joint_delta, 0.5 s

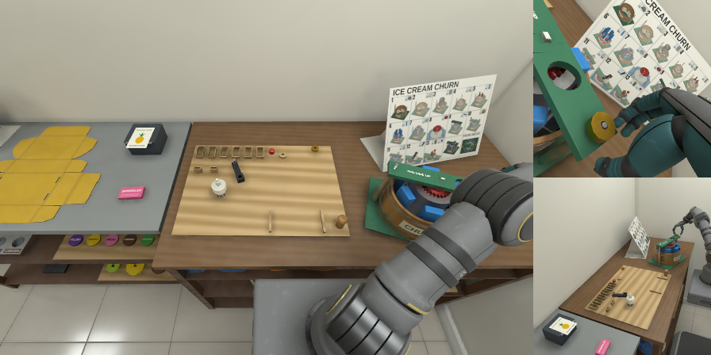R joints 47 47 -38 60 65 77 -88, 362 -458 1045, 0 0 -100, 100 1 0, 36, tips 14 16 104, 20 65 106, 5 64 105. Torso joints 578. Base. Head 0 52. Camera 15 157 1544, 61 0 -79, 0 -100 0

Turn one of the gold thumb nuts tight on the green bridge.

R460455500578487466488498t500500500i500498499m500498500 B500500499 E499500
